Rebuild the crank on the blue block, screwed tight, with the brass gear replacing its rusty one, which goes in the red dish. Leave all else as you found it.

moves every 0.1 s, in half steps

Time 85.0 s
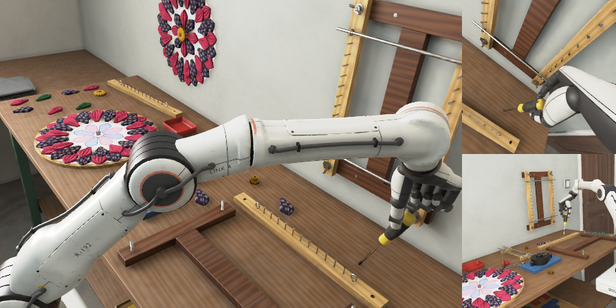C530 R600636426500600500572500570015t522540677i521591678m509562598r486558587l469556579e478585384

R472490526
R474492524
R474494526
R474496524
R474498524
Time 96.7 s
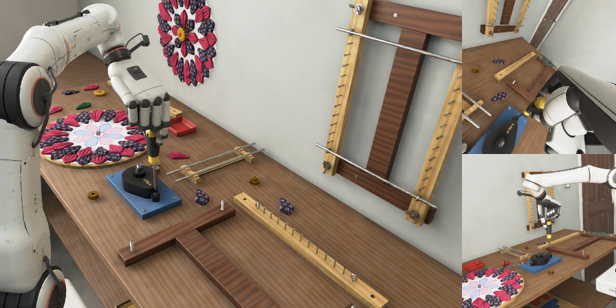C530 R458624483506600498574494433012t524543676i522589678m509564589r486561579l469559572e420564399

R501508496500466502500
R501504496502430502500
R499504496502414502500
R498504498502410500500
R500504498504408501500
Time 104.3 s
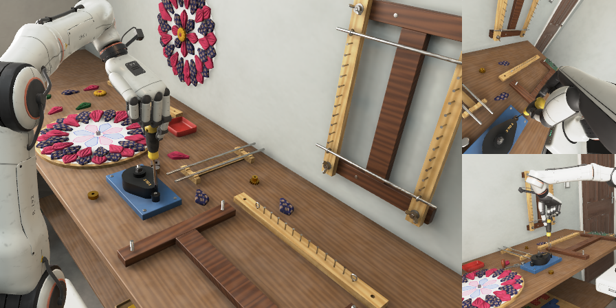C530 R458620483506600501579496439013t524543676i522589678m509564589r486562579l469559572e419564396

hold
R501500496498502502500
hold
hold
R500500498
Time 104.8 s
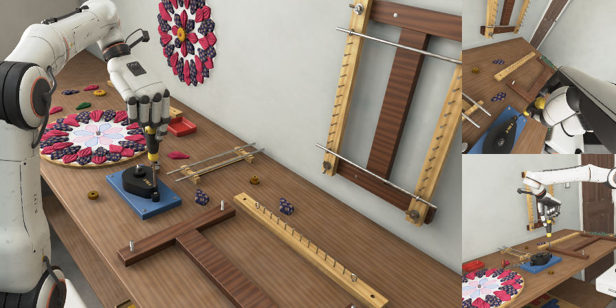C530 R458621483506600499574495433013t524543676i522589678m509564589r486562579l469559572e420564399

R500502498
R500506498
R500506498
R500508498
R501508496500494500500
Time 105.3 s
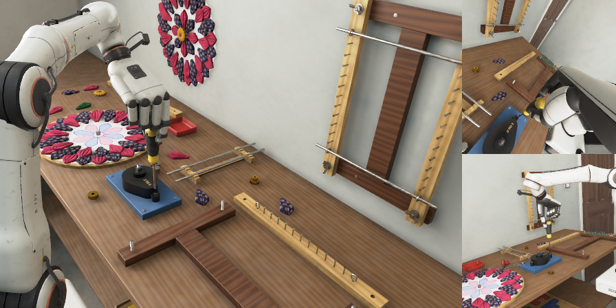C530 R458623483506600499574495433013t524543676i522589678m509564589r486562579l469559572e420564399

R503506496500466500500
R500502498502436500500
R498504498502420500500
R500504498502414500500
R501504496502410500500
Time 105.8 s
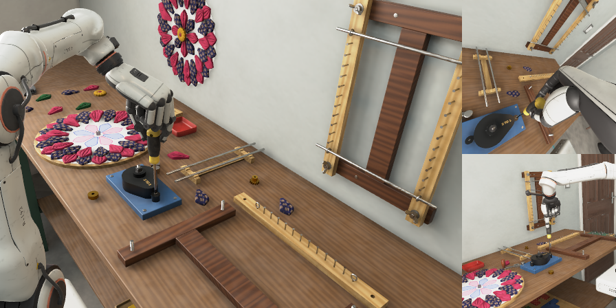C530 R459623483505600501600495493013t524543676i522589678m509564589r486562579l469559572e418561379

R501504496502406500500
R502504498504406501500
R502504498506418501500t503536487
R503504496504430501500
R503504496504434501500
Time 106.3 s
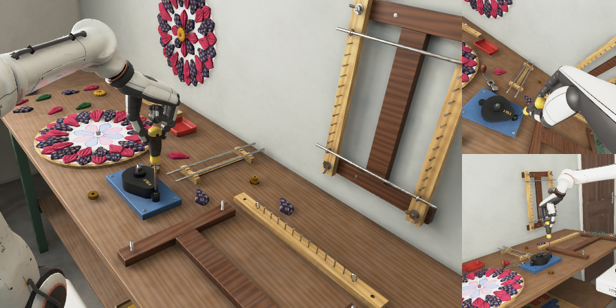C530 R459624484502600503576496565013t524543676i522589678m509564589r486562579l469559572e414563356

R502504498504452501500
R502504498504476501500
hold
hold
R500502498
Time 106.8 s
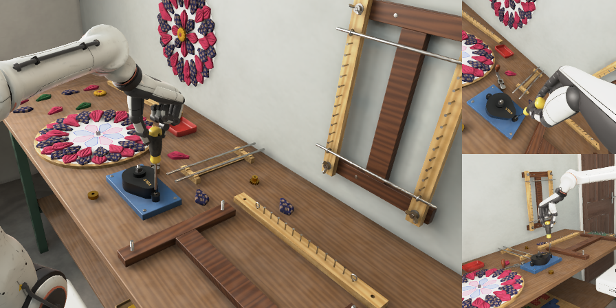C530 R459624484501600505564495577013t524543676i522589678m509564589r486562579l469559572e411564352

R500498498500506500500
R500492498500512500500
R500486498500512500500
R500482498500512500500
R500486500500518500500
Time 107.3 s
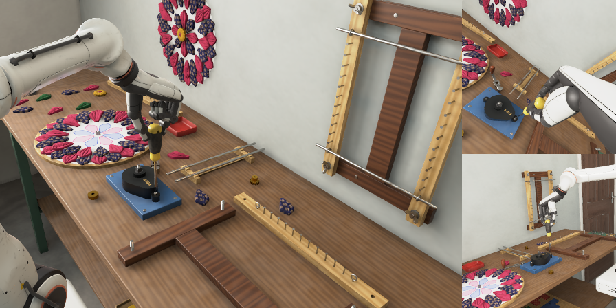C530 R459621483501600506572495569013t524543676i522589678m509564589r486562579l469559572e412564353

R500490500498530500500
R498492498498554500500
R496490497498576500500
R496494499498588500500
R498500500496590499500
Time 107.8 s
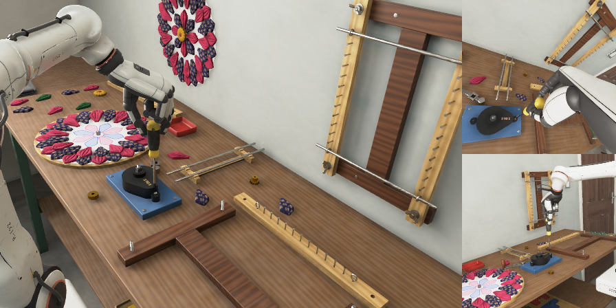C530 R458619483504600505599495514013t524543676i522589678m509564589r486562579l469559572e417561364

R500506500496590499500
R498508500496588501500
R498508500496584501500
R500506500496582501500
R500506500496558501500
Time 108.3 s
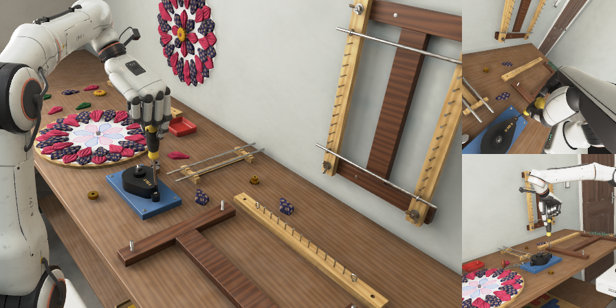C530 R458620483507600501583495445013t524543676i522589678m509564589r486562579l469559572e419563393

R500506500495532503500
hold
hold
R503500496
R503500496500500500500
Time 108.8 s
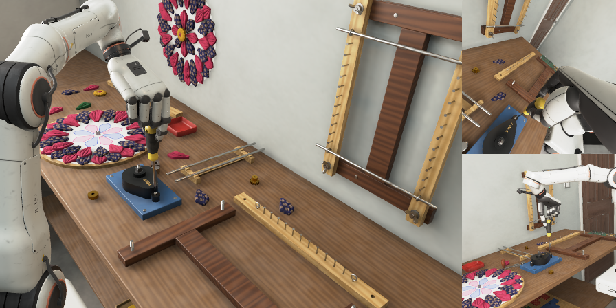C530 R458621483505600499575495433013t524543676i522589678m509564589r486562579l469559572e420564399

hold
hold
R500500498
R500502498
R500504498
R501506496
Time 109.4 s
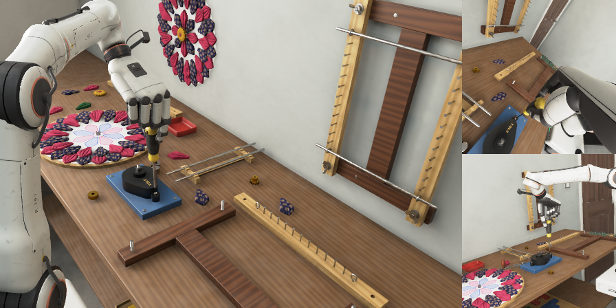C530 R458622483505600499575495434013t524543676i522589678m509564589r486562579l469559572e420564399

R499508496
R500508498502498500500
R500504498502474500500
R501502496500442500500
R501504496502422500500
